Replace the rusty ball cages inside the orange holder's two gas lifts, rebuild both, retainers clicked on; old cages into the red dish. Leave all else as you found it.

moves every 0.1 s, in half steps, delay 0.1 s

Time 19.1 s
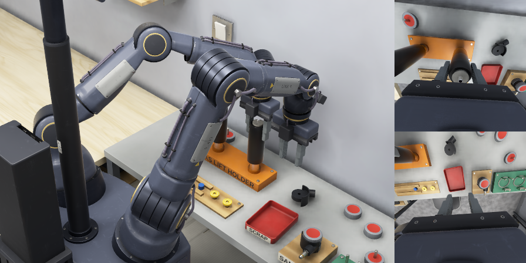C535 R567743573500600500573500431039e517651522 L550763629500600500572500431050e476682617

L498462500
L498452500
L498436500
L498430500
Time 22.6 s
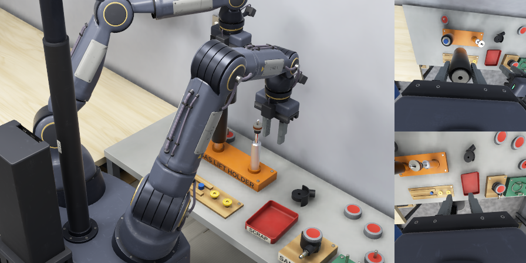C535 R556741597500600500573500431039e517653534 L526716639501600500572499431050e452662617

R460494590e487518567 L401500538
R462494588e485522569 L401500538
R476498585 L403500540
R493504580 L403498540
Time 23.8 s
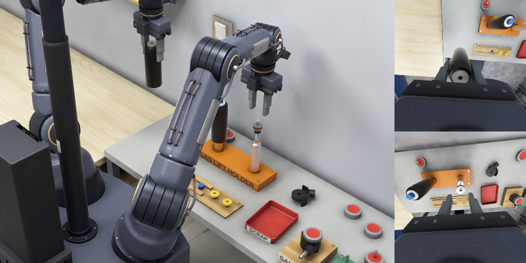C535 R550742629500600500573500431039e516664561 L472718662500600500572499431050e409651616

L500496498
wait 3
R500498496 L500498496
L502498494
R502498496
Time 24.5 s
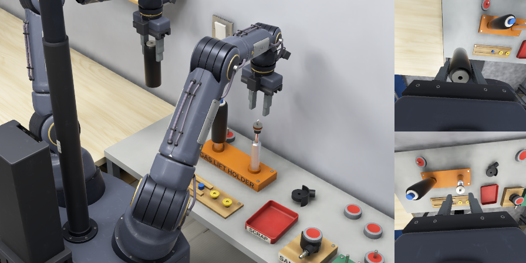C535 R550742629500600500573500431039e516664561 L472718662500600500572500431050e409651616

hold
hold
hold
R498514498
R498530498
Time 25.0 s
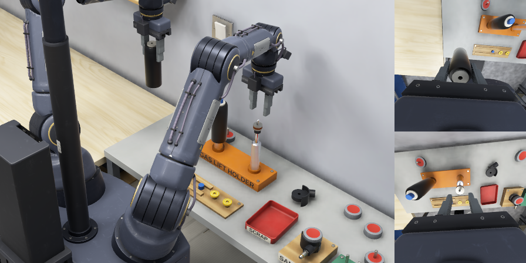C535 R551742629500600500573500431039e516664561 L473718661500600500572500431050e409651616

R498542496
R498548496
R498538498
R500520498
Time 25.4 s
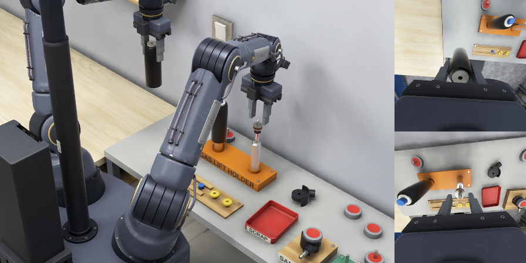C535 R550751629500600500573500431039e517666562 L473718661500600500572500431050e409651616

R500508498
hold
hold
hold
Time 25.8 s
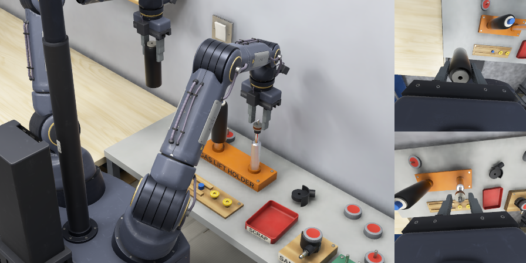C535 R550754629500600500573500431039e517666563 L473718661500600500572500431050e409651616

hold
hold
hold
R498498498500500500461
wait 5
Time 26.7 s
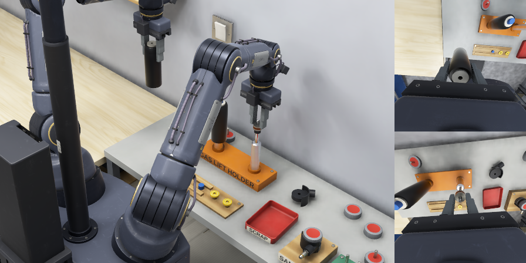C535 R550754629500600500573500431025e517666563 L473718661500600500572500431050e409651616

R500490498
R500472498
R498452496
R496438496
R480440495
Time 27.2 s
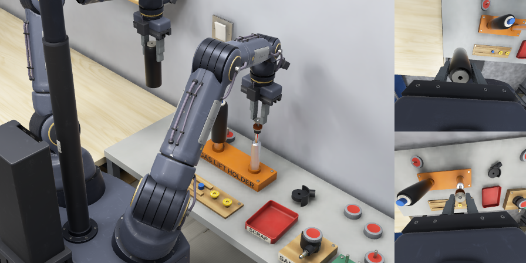C535 R550748629500600500573500431025e517665562 L473718661500600500572500431050e409651616

R454456493
R427476489
R403492487
R391508487
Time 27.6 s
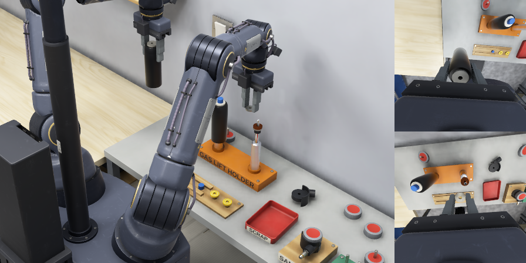C535 R538739627500600500573500431025e509658556 L473718661500600500572500431050e409651616

R391522487
R401540487
R413560488
R428580491
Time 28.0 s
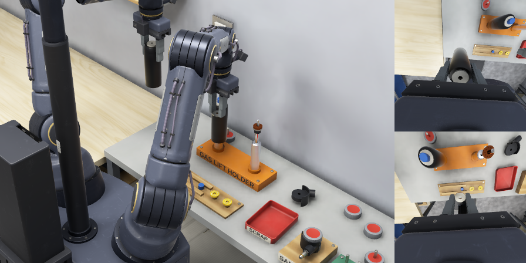C535 R515746625500600500573500431025e501656554 L473718661500600500572500431050e409651616

R450594493
R468604494
R484606497
R494612498
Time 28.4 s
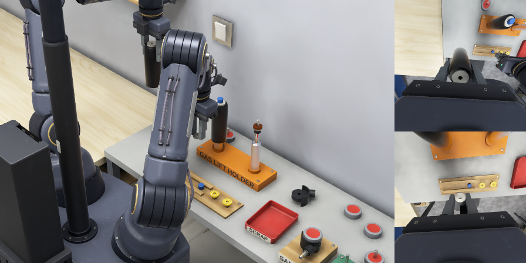C535 R506767624500600499573500431025e499661564 L473718661500600500572500431050e409651616

R500608498
R500600496502500500500
R500584496
R500562498
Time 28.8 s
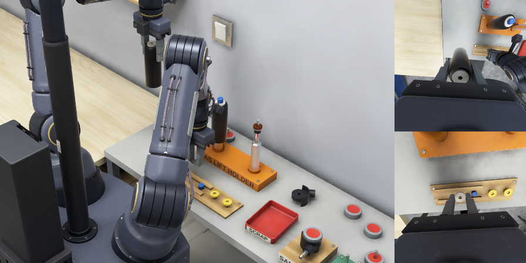C535 R505788624500600500573500431025e500669574 L473718661500600500572500431050e409651616

R500540498
R500522498
hold
R500500498
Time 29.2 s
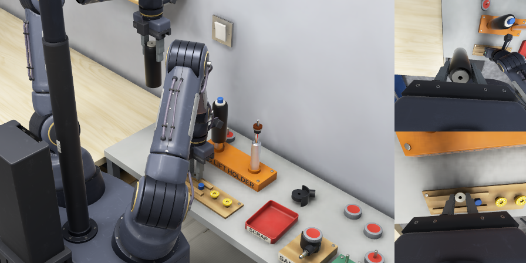C535 R505798624500600500573500431026e500675579 L473718661500600500572500431050e409651616

hold
hold
R500498498
hold
hold
hold
R500498498500500500513
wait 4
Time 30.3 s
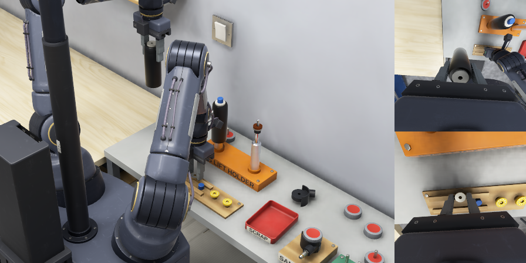C535 R505798624500600500573500431038e500675579 L473718661500600500572500431050e409651616

hold
R500492498
R500476498
R500450498
R500420496
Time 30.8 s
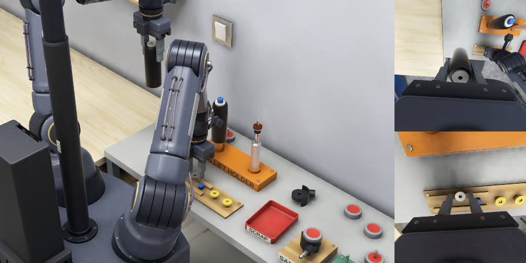C535 R505795624500600500573500431038e500672576 L473718661500600500572500431050e409651616

R500398496
R500390496
R502386498
R508388499
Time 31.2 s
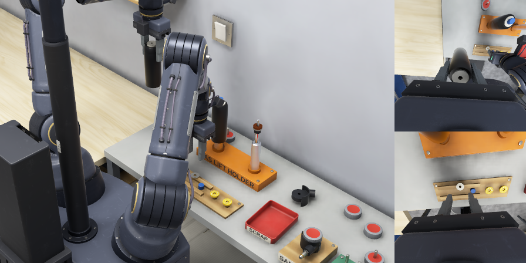C535 R505773624500600500573500431038e499661563 L473718661500600500572500431050e409651616

R522388501
R540398503
R558410504
R578426505
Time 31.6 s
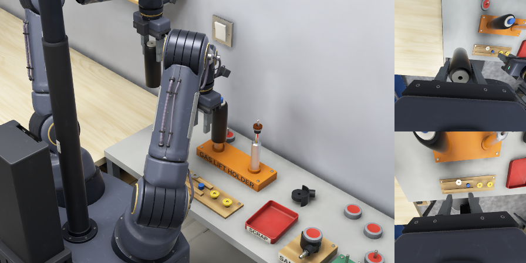C535 R510752624500600500573500431038e501656555 L473718661500600500572500431050e409651616

R594444506
R606464507
R608482509
R606494509
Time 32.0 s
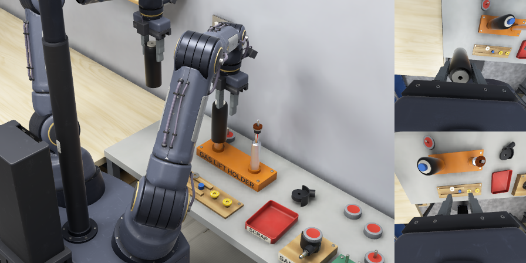C535 R533739627500600500573500431038e510659556 L473718661500600500572500431050e409651616

R592510508
R562532504
R530550502
R510560501
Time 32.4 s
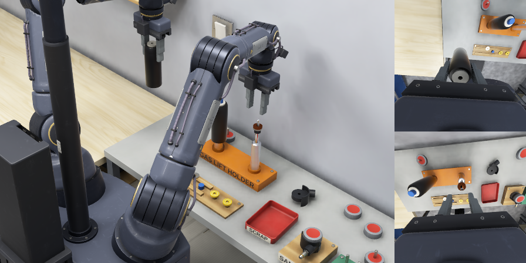C535 R550743629500600500573500431038e517665561 L473718661500600500572500431050e409651616

R500558498
R498542498
R498524498
hold
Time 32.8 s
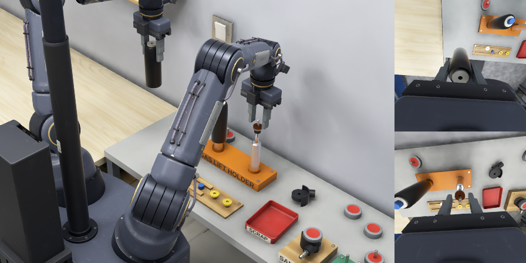C535 R551754629500600500573500431038e518667563 L473718661500600500572500431050e409651616

hold
R500498498
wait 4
R498498498500500500461
hold
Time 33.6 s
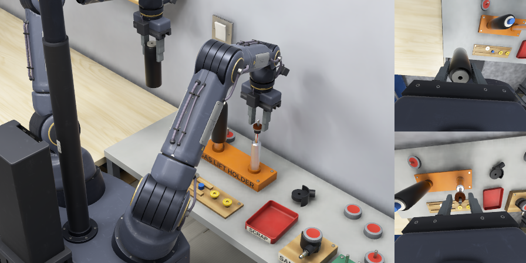C535 R550755629500600500573500431038e518667563 L473718661500600500572500431050e409651616

hold
hold
hold
hold
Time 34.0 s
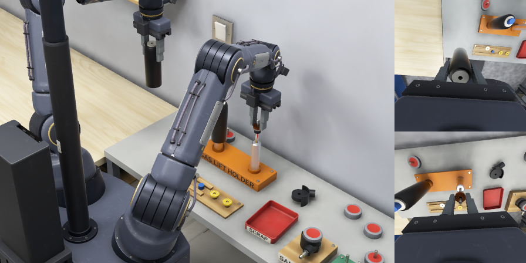C535 R550755629500600500573500431025e518667563 L473718661500600500572500431050e409651616

R500492496
R500476496
R500458498
R498444498
R499440490
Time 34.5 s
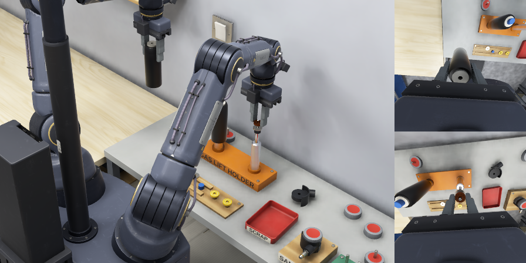C535 R551750629500600500573500431025e518666562 L473718661500600500572500431050e409651616

R502444474
R507458450
R509478420
R511494398
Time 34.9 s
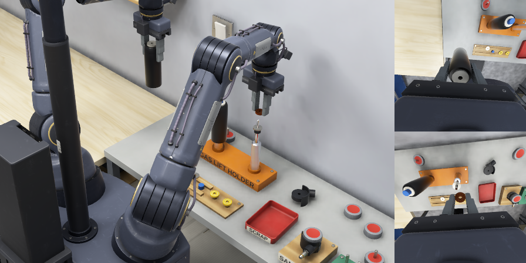C535 R551738621500600500573500431025e517659551 L473718661500600500572500431050e409651616

R513500389
R513504391
R511514395
R511526396
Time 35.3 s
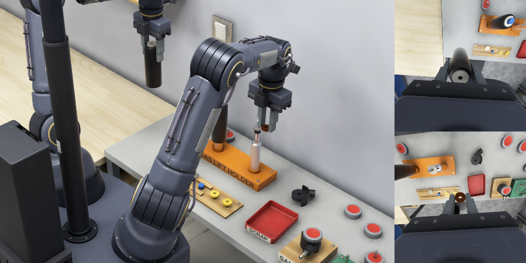C535 R554739598500600500573500431025e516652533 L473718661500600500572500431050e409651616

R511544402
R510562414
R508580434
R505594452
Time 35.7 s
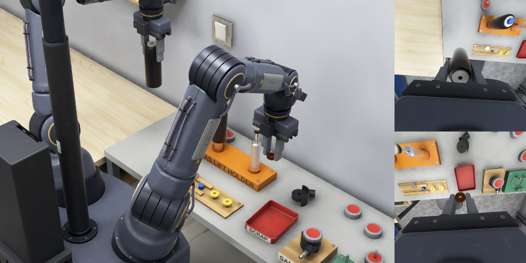C535 R557751578500600500573500431025e518652525 L473717661500600500572500431050e409651616

R502600470e523516544
R501602484
R500602494
R498590498
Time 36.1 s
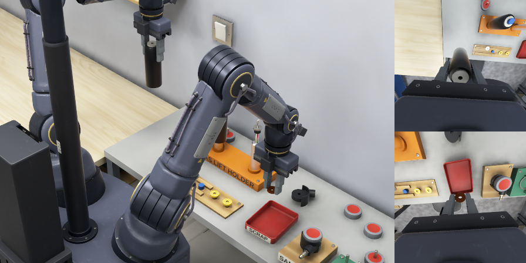C535 R558773573500600500573500431025e524657536 L473718661500600500572500431050e409651616

R498568498
R498540500
R498516500
hold
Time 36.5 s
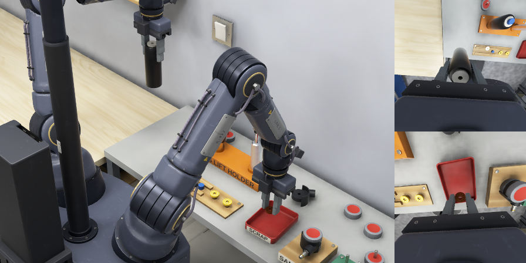C535 R558786573500600500573500431025e529661542 L473718661500600500572500431050e409651616

hold
R500514500
R500534502
R500554502
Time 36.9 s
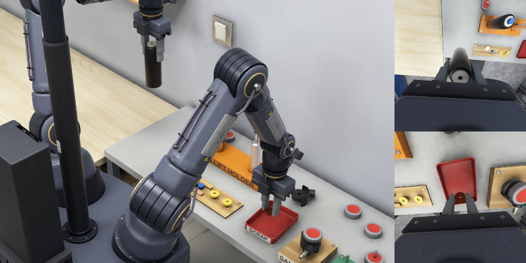C535 R558789573500600500573500431025e531664545 L473718661500600500572500431050e409651616

R500562502
R500548500
R498526498
R498512498
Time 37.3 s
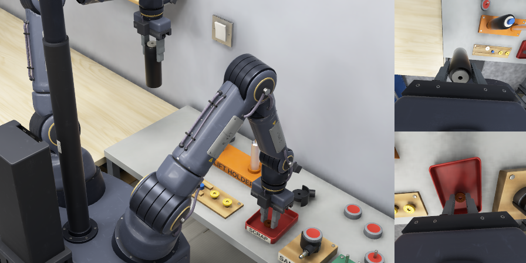C535 R558800574500600500573500431025e536670551 L473718661500600500572500431050e409651616

hold
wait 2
R498500498500500500513
hold
hold
